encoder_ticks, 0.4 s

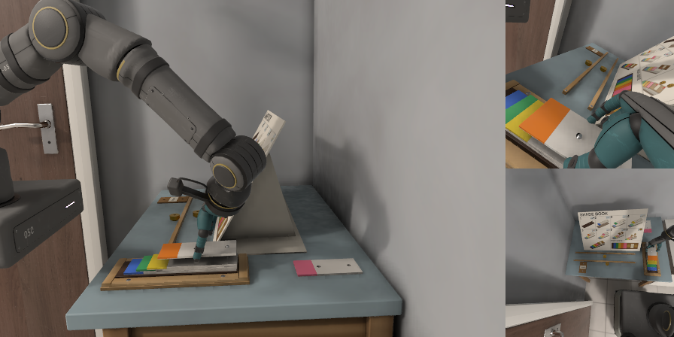R joints 14 57 -1 77 -146 -78 65, 454 -12 831, -34 2 -94, 0 100 2, 34, tips 12 7 105, 13 69 106, 5 38 52. Torso joints 557. Base. Camera 533 -649 1101, 3 98 -20, 100 -4 -3
2205,2700,2033,2919,385,1156,2788,34,12,7,105,13,69,106,5,38,52,557,0,0,2048

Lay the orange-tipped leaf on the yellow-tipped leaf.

2204,2725,2033,2908,389,1169,2779,19,14,30,102,15,47,102,5,38,52,557,0,0,2048
